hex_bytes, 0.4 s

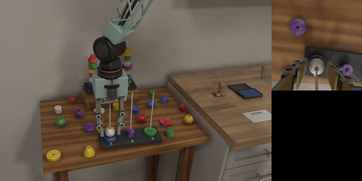R -72 652 883, 0 100 0, 97 0 25, 52. Base. Camera 720, 2 47 88, 100 -5 0

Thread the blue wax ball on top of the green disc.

A36879724800800800B3C800800800
